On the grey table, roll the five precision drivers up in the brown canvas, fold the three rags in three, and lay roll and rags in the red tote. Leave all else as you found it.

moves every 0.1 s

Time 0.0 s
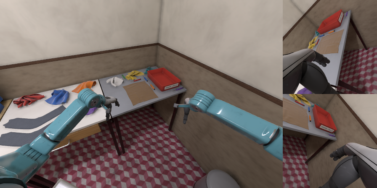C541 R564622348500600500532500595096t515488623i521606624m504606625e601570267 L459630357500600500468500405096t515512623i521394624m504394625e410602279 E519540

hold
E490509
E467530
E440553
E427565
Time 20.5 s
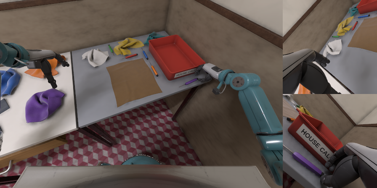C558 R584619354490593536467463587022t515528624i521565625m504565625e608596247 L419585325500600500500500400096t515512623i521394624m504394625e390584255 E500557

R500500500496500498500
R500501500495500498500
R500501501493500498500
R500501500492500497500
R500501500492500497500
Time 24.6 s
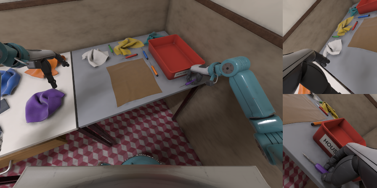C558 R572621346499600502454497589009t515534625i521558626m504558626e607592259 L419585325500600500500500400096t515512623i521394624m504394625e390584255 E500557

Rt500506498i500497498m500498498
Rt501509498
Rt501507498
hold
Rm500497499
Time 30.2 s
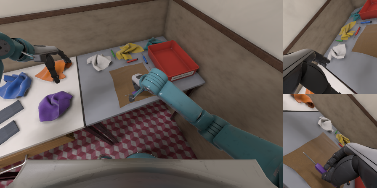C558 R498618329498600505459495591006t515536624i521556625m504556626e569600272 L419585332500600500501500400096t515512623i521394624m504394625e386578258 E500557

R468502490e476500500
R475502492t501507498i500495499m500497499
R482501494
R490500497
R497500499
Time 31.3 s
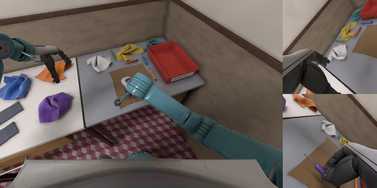C558 R486619325498600505459494591005t515536624i521556626m504556625e559600275 L419585332500600500501500400096t515512623i521394624m504394625e385578261 E500557

B547505494
B555506493
B558507493
B558507493
B554506493
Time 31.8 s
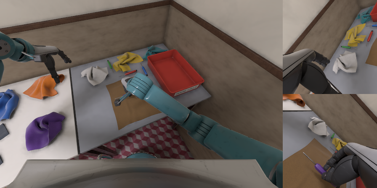C558 R486619325498600505459495591005t515536624i521556626m504556625e559600272 L419586332500600500501500400096t515512623i521394624m504394625e386578258 E500557

B546505494
B535504496
B521502498
B508501499
hold
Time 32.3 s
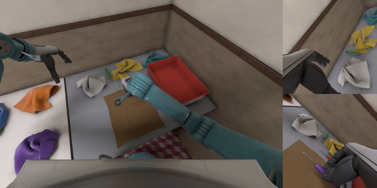C558 R486620325498600504459495591005t515536624i521556626m504556625e559600272 L419586332500600499501499400096t515512623i521394624m504394625e386578257 E500557

hold
hold
hold
hold
hold
R499503499
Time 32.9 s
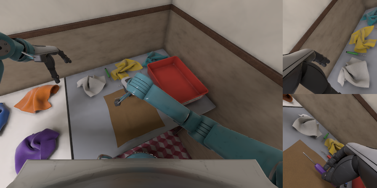C558 R486619325498600505459495591005t515536624i521556626m504556625e559600272 L419586332500600500501500400096t515512623i521394624m504394625e386578258 E500557

R497506498499500499500
R495509497
R495512497498500499500
R495515497
R495516497499499500500
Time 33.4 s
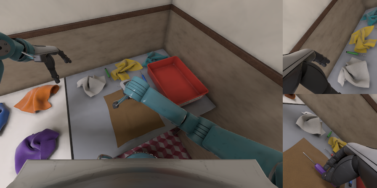C558 R484625324499600503459497591005t515536624i521556626m504556625e557601271 L419586332500600500501500400096t515512623i521394624m504394625e386578258 E500557

R497516498
R498516499499500500500
R499515499
R499514499500500500500
R500511500
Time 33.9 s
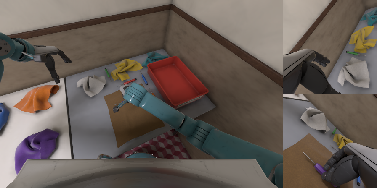C558 R483633323499600501458498591005t515536624i521556626m504556625e557603268 L419586332500600500501500400096t515512623i521394624m504394625e386578258 E500557

R500509500
hold
Ri499495498m501497499
R501501500
hold
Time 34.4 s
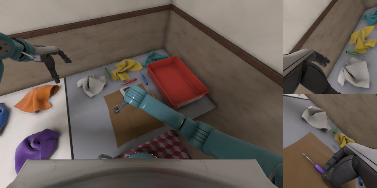C558 R483635323499600502458498591003t515537624i521555625m504555625e558603268 L419586332500600500501500400096t515512623i521394624m504394625e386578258 E500557

Rt501505499i500497499m500498499
Rt500502500i500499500m500499500
Rt500499500i500501500m500501500
Rt500499500i500501500m500502500
Rt500498500i500502500m500502500
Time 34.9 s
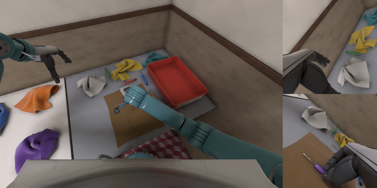C558 R483635323499600502458498591006t515536624i521556625m504556625e558603268 L419586332500600500501500400096t515512623i521394624m504394625e386578258 E500557

Rt500497500i500503500m500503500
R500501500t500494500i500507500m500507500
Rt500491500i500510500m500509500
Rt500494500i500507500m500507500
Rt500498500
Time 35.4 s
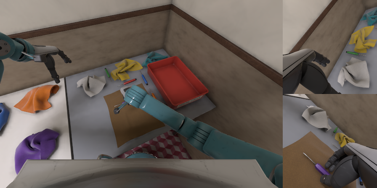C558 R483635323499600502458498591023t515527624i521565625m504565625e558603268 L419586332500600500501500400096t515512623i521394624m504394625e386578258 E500557

hold
hold
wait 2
R500494501
R500488501
R500484502
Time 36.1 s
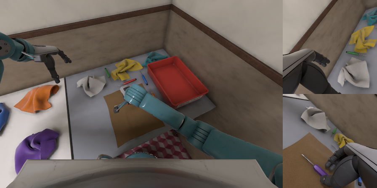C558 R483633323499600502458498591023t515528624i521566625m504566625e557603268 L419586332500600500501500400096t515512623i521394624m504394625e386578258 E500557

R500484504
R500487510
R501490517500499500500
R501492525
R500494529500498500500e497485520
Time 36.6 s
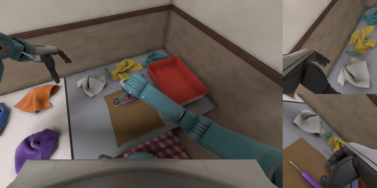C558 R483626330499600502458498591023t515528624i521566625m504566625e556599273 L419586332500600500501500400096t515512623i521394624m504394625e386578258 E500557

R500495531500498500500e502480525
R501497532500498500500e502480524
R501500532e499481520
R500502531500498500500e499480520
R500504532e498478519
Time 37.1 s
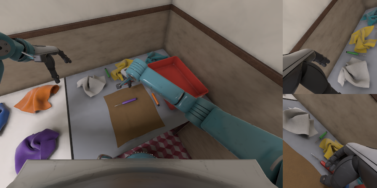C558 R483626347500600501454499589023t515528624i521566625m504566625e555589285 L419586332500600500501500400096t515512623i521394624m504394625e386578258 E500557

R501506531e497478518
R500507525501499501500e497481514
R500509518e496484511
R500513510500499500500e497490507
R500516504e498494504
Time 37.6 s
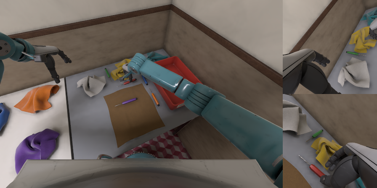C558 R483630359499600502453498588023t515528624i521566625m504566625e553579292 L419586332500600500501500400096t515512623i521394624m504394625e386578258 E500557

R500517501e500497502
R500514501e500496502
R500509500e500498501
R500503500
hold
hold
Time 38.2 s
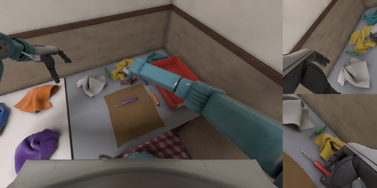C558 R483636359499600501453499588023t515528624i521566625m504566625e553578293 L419585332500600500501500400096t515512623i521394624m504394625e386578258 E500557

R500501500t500506500i501495500m500495500
Re501497502
R500501500i500495500m500495500
Rt500505500i500494500m500495500
Rt500504500i500494500m500495500
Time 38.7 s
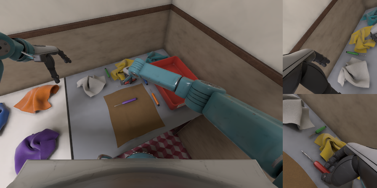C558 R483636359499600501453498588012t515534625i521561626m504561626e553577294 L419585332500600500501500400096t515512623i521394624m504394625e386578258 E500557

Rt500501500i500499500m500499500
Rt500505498i500498498m500499499
Rt501507497i499497498
hold
Rt501507498i499495499m500497499
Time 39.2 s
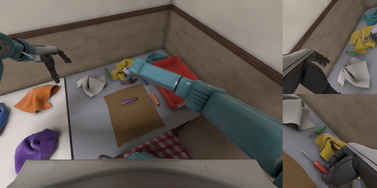C558 R483636359499600501453499588010t515535624i521559625m504560625e553577294 L419585332500600500501500400096t515512623i521394624m504394625e386578258 E500557

Rm500496499
hold
Ri500495499
hold
hold
R500494500e504495503
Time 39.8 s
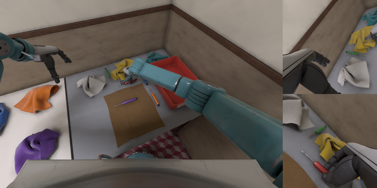C558 R483636359499600501453499588009t515535624i521558626m504559626e553577294 L419585332500600500501500400096t515512623i521394624m504394625e386578258 E500557

R500488499e507490506
R500483499t500506498m500498499e508489506
R500483497e507493504
R500485492t500501500e510497502
R500488485500501500500t499498502i500498501m500497501e512501501
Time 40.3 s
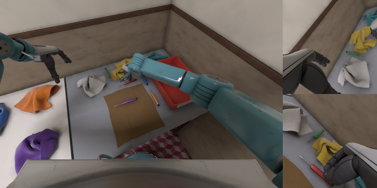C558 R483628356499600502453498588000t516541622i521554625m504556624e557573296 L419586332500600500501500400096t515512623i521394624m504394625e386578258 E500557

R501491477e515504499
R501493471500501500500t500500502i500496501m500496501e516506497
R502494469500502500500t500503501m500496500
R502496469t500501500m500499500
R501499480t500506498i500495498m500497499
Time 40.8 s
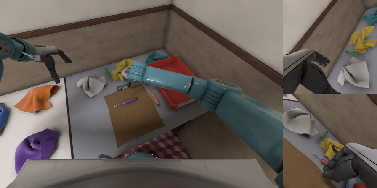C558 R484625341499600502455498589000t515540625i521552626m504551625e565577295 L419586332500600500501500400096t515512623i521394624m504394625e386578258 E500557

Rt501507498i500495498
Rt501507498i500495498m500497499
R500500500500500500500t501504499i500497499m500499500
R500500504t501501499i500499499m500502500
R500500509t500494500i500507500m500509501
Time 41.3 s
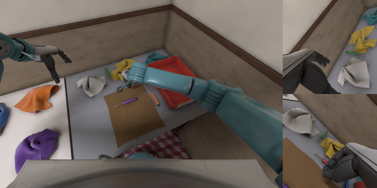C558 R484625342499600502455498589000t515541624i521552626m504551625e565577294 L419586332500600500501500400096t515512623i521394624m504394625e386578258 E500557

R499500515500499500500t500488500i500512501m500514500
R500501518t500487500i501515501m500513500
R500502520499499500500i500510500m500509500
R500503521499499500500
R499504520
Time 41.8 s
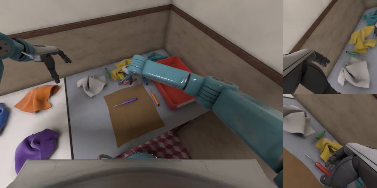C558 R484626352500600501453499589023t515528624i522566626m504566625e561575296 L419586332500600500501500400096t515512623i521394624m504394625e386578258 E500557

R500505518500499500500
R499505514
R499506510
R499508507
R499511504
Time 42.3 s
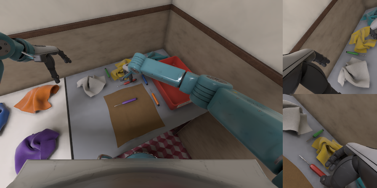C558 R484630358500600501453499588024t515528624i521566626m504566625e556574296 L419586332500600500501500400096t515512623i521394624m504394625e386578258 E500557

R499513502
R499515501
R500515501e495501499
R500512501e497499500
R500507501e498499501
